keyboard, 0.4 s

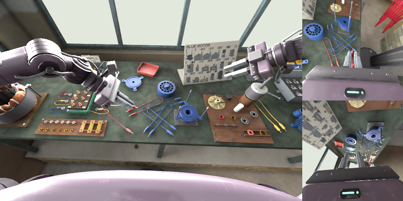R 300 335 372, -60 74 30, -13 28 -95, 24. L -83 407 267, 68 73 -12, -2 -14 -99, 8. Base. Head 2 55. Camera 590, 0 82 58, 100 0 0

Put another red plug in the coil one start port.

L> d2 r37 k1 q10 j1 x8
